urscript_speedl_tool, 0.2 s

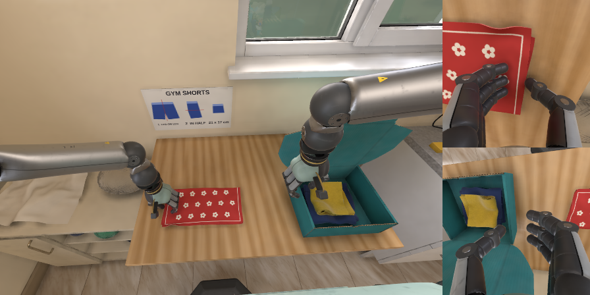R 251 495 281, 17 99 1, -98 17 -6, 33, tips 0 -26 145, 23 25 147, 0 25 147, -23 25 147. L -216 701 310, 9 100 0, -99 9 -5, 26, tips 0 23 144, 23 -21 146, 0 -21 146, -23 -20 146. Base. Camera 720, 0 75 66, 100 0 0

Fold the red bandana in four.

speedl(in_tool([-0.003, 0.001, 0.001, 0.00, 0.00, 0.00]), a=5) # right
rq_move(187) # right
set_thumb([0.000, 0.000, 0.000]) # right
set_index([0.000, 0.000, 0.000]) # right
set_middle([0.000, 0.000, 0.000]) # right
set_ring([0.000, 0.000, 0.000]) # right
speedl(in_tool([0.001, -0.005, 0.004, 0.02, 0.00, -0.01]), a=5) # left
rq_move(224) # left
set_thumb([0.000, -0.005, -0.003]) # left
set_index([0.000, 0.008, -0.003]) # left
set_middle([0.000, 0.008, -0.003]) # left
set_ring([0.000, 0.001, -0.003]) # left
set_base([0.000, 0.000, 0.00])
